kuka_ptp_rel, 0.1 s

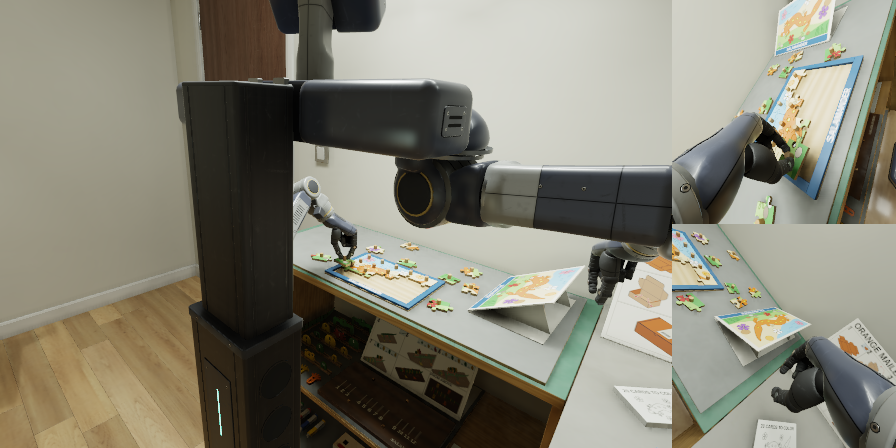R joints 101 98 -99 103 118 -45 -35, 403 -410 190, 3 2 -100, 91 42 4, 12, tips 15 28 125, 15 66 126, 6 44 74, -10 40 66, -21 39 60. L joints 56 1 -34 120 34 -97 -50, 380 213 71, 3 -2 -100, -78 62 -4, 0, tips 15 -37 124, 17 -58 125, 7 -44 68, -9 -40 61, -20 -40 55. Torso joints 634. Base. Camera -398 -443 518, 71 63 -32, 68 -74 4

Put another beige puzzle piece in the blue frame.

R: GRIP(11.8)
L: PTP_REL {A1 0.08, A2 -0.80, A3 0.18, A4 0.26, A5 -0.41, A6 0.20, A7 -0.08}
